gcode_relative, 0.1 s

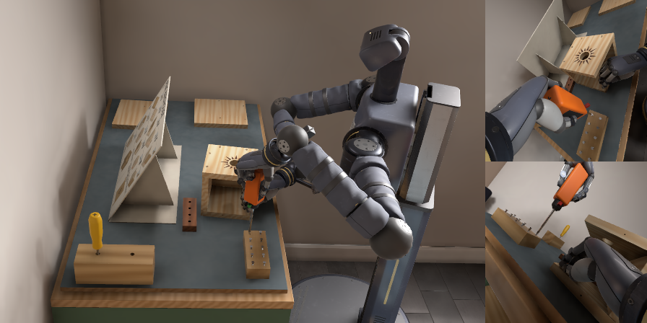R 351 268 39, 41 63 -66, 35 56 75, 0, tips 14 52 121, 22 56 126, 3 54 126, -13 50 121, -28 49 109. L 319 397 215, 0 -1 -100, -92 39 0, 36, tips 16 -20 124, 23 -71 125, 6 -71 125, -10 -43 56, -22 -42 51. Base. Camera 60 1582 1093, 20 -81 -55, -95 -29 8

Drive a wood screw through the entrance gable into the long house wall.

T2 G91 G1 X-0.3 Y-0.4 Z7.9 A0.0 B0.0 C0.0 S21.0
